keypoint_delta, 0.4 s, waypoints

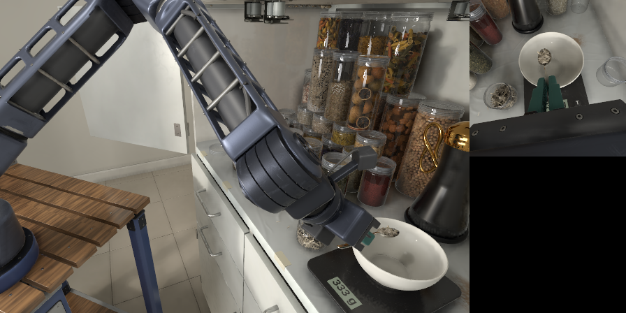R 205 324 350, 69 68 25, 43 -11 -89, 6. Camera 453, 0 46 89, 100 0 0

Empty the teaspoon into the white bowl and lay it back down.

R535492521474535448472529462
